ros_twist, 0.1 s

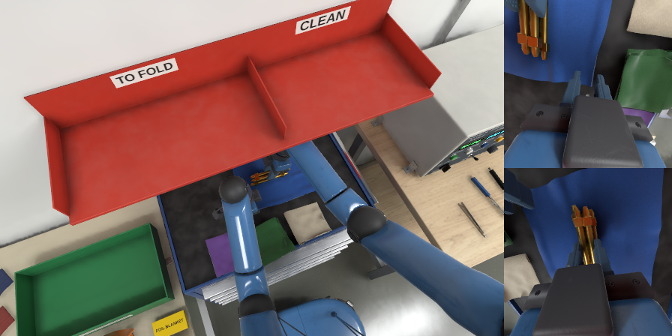R 669 23 38, -1 24 -97, 100 4 0, 24. L 570 116 33, 6 -24 -97, -100 -4 -5, 28. Base. Camera 249 197 991, 43 -11 -90, -29 -96 -2

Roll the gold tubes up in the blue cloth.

right_twist: {linear: {x: 0.000, y: 0.003, z: -0.008}, angular: {x: 0.00, y: 0.00, z: 0.00}}
right_gripper: {position: 0.018}
left_twist: {linear: {x: -0.006, y: 0.004, z: 0.005}, angular: {x: 0.00, y: 0.00, z: 0.00}}
left_gripper: {position: 0.026}
cmd_vel: {linear: {x: 0.000, y: 0.000}, angular: {z: 0.00}}
